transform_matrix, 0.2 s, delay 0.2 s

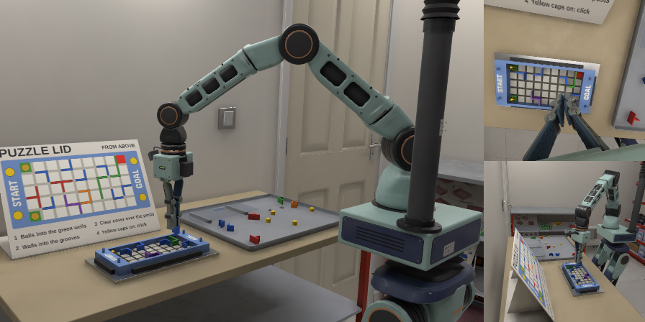R 460 383 92, 0 -1 -100, 36 -93 1, 3. Base. Camera -516 1041 459, 73 -67 -17, -67 -74 3
matrix: 0.932 0.362 0.003 0.460 0.362 -0.932 -0.012 0.383 -0.001 0.013 -1.000 0.092; gripper: 0.003
base: 0.000 0.000 0.000

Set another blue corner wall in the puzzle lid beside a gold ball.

matrix: 1.000 0.026 0.011 0.450 0.026 -1.000 -0.003 0.477 0.011 0.003 -1.000 0.086; gripper: 0.000
